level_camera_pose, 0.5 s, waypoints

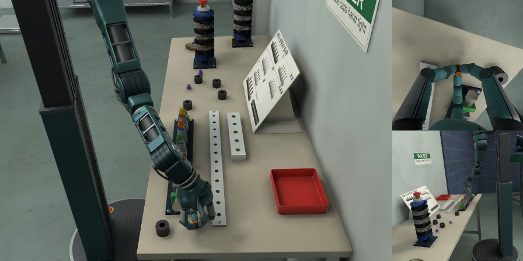R -28 858 747, 0 100 0, -97 0 26, 10, tips 0 -12 152, 12 7 152, -12 7 152. Base. Camera 895, -2 58 81, 100 3 0
R493714437500600500403500526010t500500500i500500500m500500500 B500500500

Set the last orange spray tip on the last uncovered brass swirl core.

R491695457500600500403500526000t500509496i488493493m512493493
